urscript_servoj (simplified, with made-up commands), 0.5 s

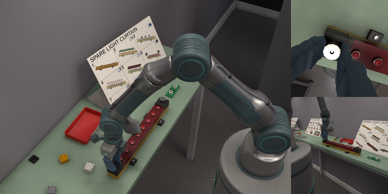R joints -20 39 106 0 35 -158, 533 186 66, -1 0 -100, -3 -100 0, 24. Torso joints 245. Base. Camera 75 899 1276, 30 -64 -71, -91 -42 0
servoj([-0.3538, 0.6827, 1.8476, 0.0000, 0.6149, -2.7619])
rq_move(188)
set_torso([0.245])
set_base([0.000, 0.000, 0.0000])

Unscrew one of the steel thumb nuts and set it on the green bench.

servoj([-0.3481, 0.6808, 1.8521, -0.0008, 0.6134, -2.7652])
rq_move(154)
